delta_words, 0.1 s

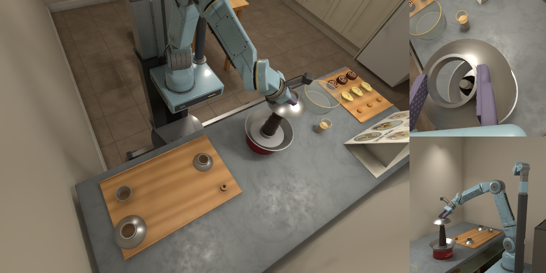R 333 516 455, 81 58 6, 8 0 -100, 58. Base. Camera 831, 7 86 51, 100 -8 0

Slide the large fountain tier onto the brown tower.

R left 1 down 3 tipaway 0 close 9 B500500500
